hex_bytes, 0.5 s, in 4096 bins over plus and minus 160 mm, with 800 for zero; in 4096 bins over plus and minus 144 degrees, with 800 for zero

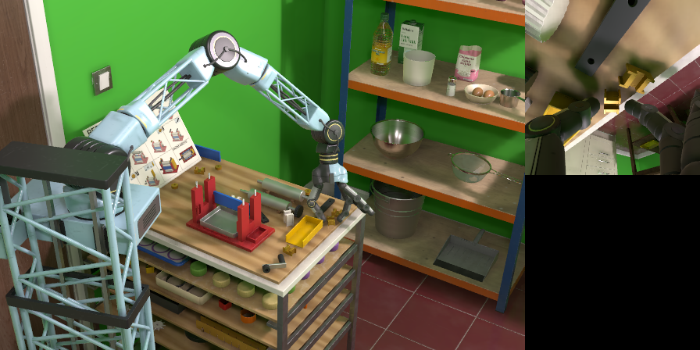R 220 1309 1947, 6 94 -34, 100 -5 4, 35, tips 0 -30 176, 30 116 164, 0 28 178, -30 125 157. Base. Camera 1347, 0 51 86, 100 0 0

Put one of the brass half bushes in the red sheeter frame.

800800800800800800D6A8008527F980082A7E280079A7F38007F780C800800800
